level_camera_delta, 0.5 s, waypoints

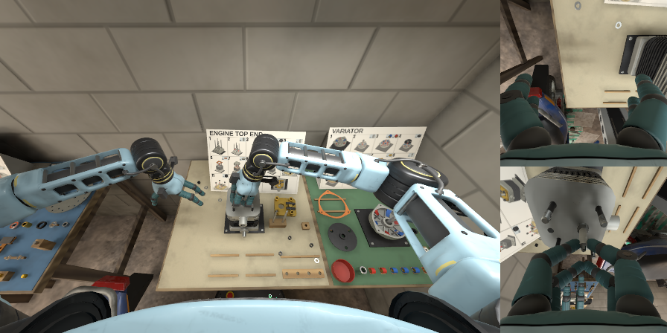R -40 497 258, -34 94 -6, 12 -3 -99, 6, tips 18 -11 130, 19 11 130, -19 6 128, -19 -5 128. L -244 522 269, 0 100 -1, 100 0 0, 112, tips 19 77 124, 19 -77 124, -19 -77 124, -19 77 125. Base. Head 0 52. Camera 1526, 0 79 62, 100 0 0

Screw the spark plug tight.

R510499516501649502494t500513494i500480490m500486493r500515492 L500500500500500500500t500501499i500500500m500500500r500500500 B500500500
